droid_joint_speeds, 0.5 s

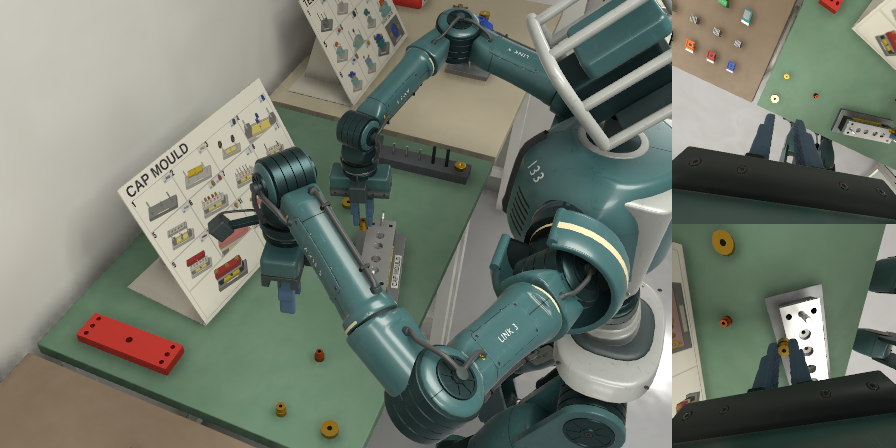R joints 101 14 -106 93 -76 79 -29, 424 -14 103, -7 -3 -100, -97 -24 8, 14. L joints 132 72 -105 104 109 -111 48, 380 380 302, 0 0 -100, 25 -97 0, 25. Torso joints 399. Base. Camera 61 967 1046, 29 -68 -68, -92 -40 1

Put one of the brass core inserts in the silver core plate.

[-0.02, -0.42, 0.05, -0.08, 0.07, -0.03, 0.33, 1.00, 0.00, 0.00, 0.00, 0.00, 0.00, 0.00, 0.00, 0.77, 0.000, 0.000, 0.000, 0.000]
